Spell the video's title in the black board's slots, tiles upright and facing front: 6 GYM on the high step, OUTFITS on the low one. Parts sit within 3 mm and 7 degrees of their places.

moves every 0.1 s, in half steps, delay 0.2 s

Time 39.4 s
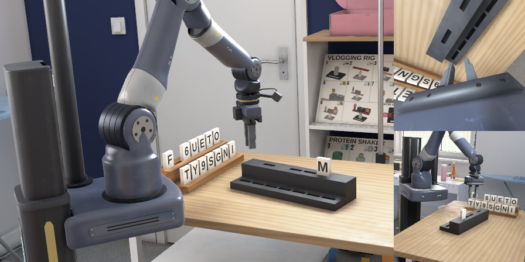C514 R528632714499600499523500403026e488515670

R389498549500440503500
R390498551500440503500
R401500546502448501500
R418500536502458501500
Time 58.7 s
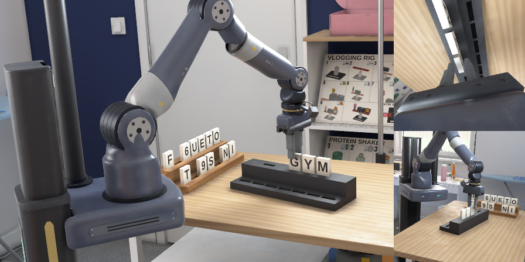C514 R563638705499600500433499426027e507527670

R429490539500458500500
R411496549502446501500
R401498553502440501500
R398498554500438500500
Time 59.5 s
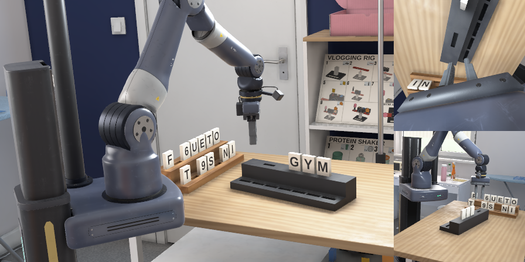C514 R531631723499600500494500400027e489518675

R397500555502438501500
R398498557502438501500
R400498555502440501500
R401498553500440500500
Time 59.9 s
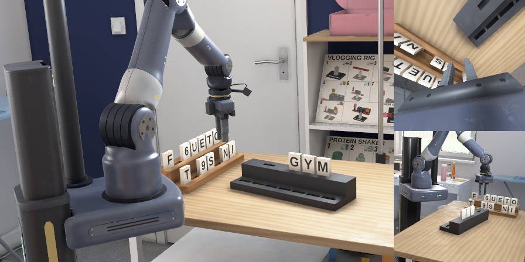C514 R509631735499600500540500408027e478516681

R414500546499448502500
R433504537500458503500
R454510525502472501500
R472512514502484501500
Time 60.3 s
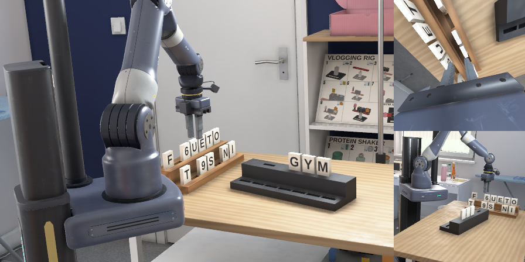C514 R488631747499600499575500434027e469517687

R488510506502492501500
hold
R500500497
hold
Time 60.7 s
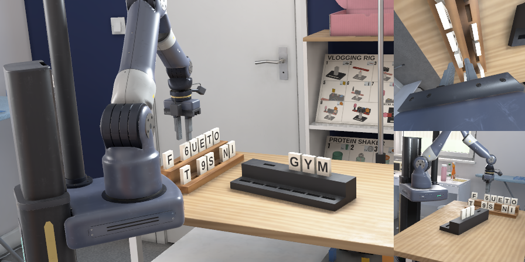C514 R481634751499600499584501446027e466519690

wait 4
R502498497
hold
R501500498
hold
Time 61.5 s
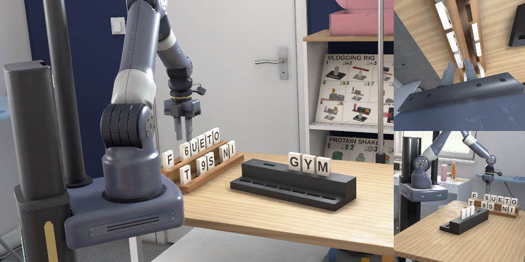C514 R482634751499600500584501446027e466519690

hold
R500506497
R498518499
R500530500498500499500
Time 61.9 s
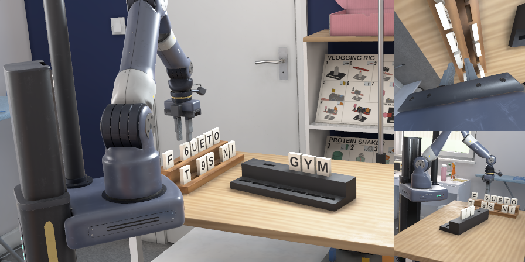C514 R482634751499600500584501446027e467519690

R500536500
R498532499
R500520497501500498474
R500510497
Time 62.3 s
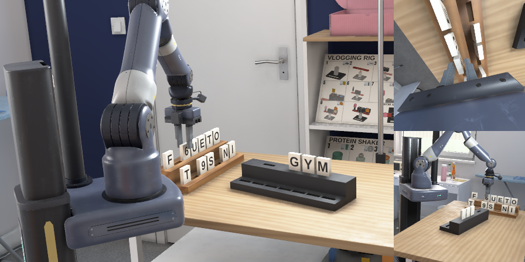C514 R481641751499600499584500446027e467522694

hold
hold
hold
hold
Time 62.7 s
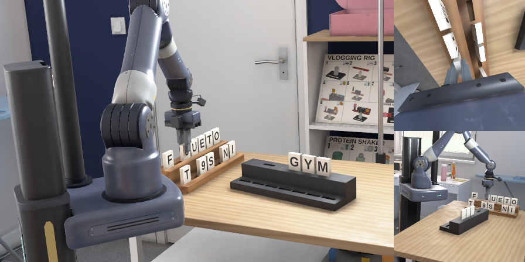C514 R481643751500600499584500446012e467523695

R501500498
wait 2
R501486498
R501470498
R500444497
R501424496
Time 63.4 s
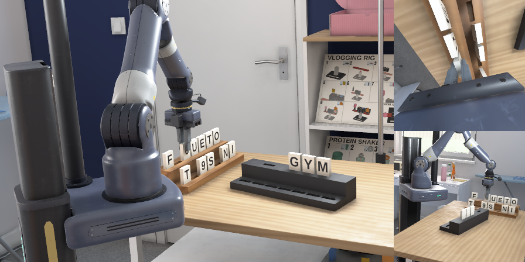C514 R481641751500600499584500446012e467523695

R506418495500504500500
R516428492500512500500
R536452482500528500500
R557476470500544500500
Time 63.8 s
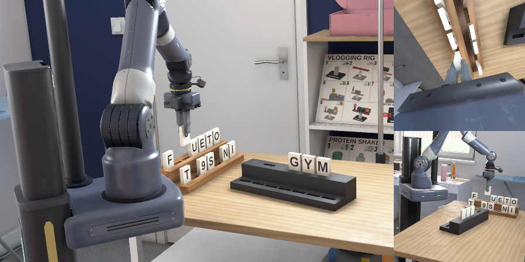C514 R483626751500600500583500444012e466517687

R580490460500562500500
R597496453500576500500
R604500447500580500500
R605500446500582500500
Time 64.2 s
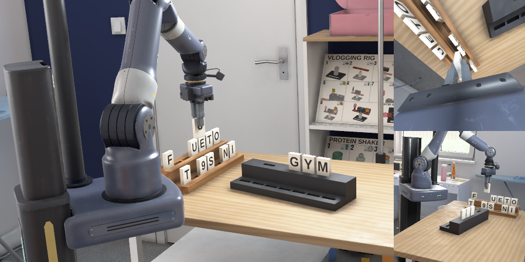C514 R497621744499600499556500417012e470514681

R606500447501582498500
R606504447501582498500
R604522447500580500500
R601540451500578500500
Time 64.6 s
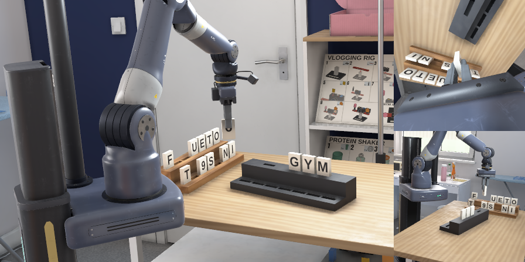C514 R519621733499600500497500400012e479514677

R588552455500568497500
R573556462500556497500
R549544474501538498500
R529526484501524498500
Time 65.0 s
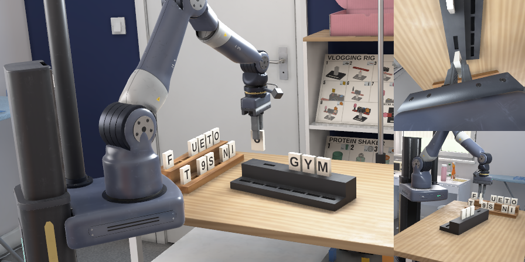C514 R540630723499600500446500416012e492519676

R513510492
R502504497500502500500
R498500499500500500500
hold
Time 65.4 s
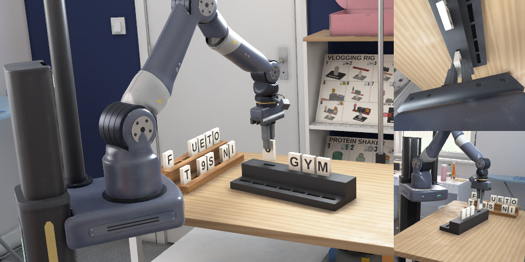C514 R546636721500600501433500426012e498523676

hold
hold
hold
R497498498
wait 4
